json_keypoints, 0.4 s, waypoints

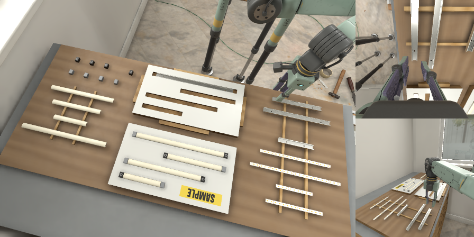R 483 153 84, 0 -1 -100, 100 8 0, 30. Base. Camera 947 -102 737, -36 -9 -93, -30 95 3
{"arm": {"points": [483.4, 154.0, 203.6, 458.1, 151.0, 83.7, 508.3, 154.9, 83.6]}, "base": [0.0, 0.0, 0.000]}

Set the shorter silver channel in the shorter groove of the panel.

{"arm": {"points": [476.9, 224.7, 200.0, 451.6, 222.5, 80.0, 501.8, 226.5, 79.9]}, "base": [-0.1, -0.1, 0.000]}
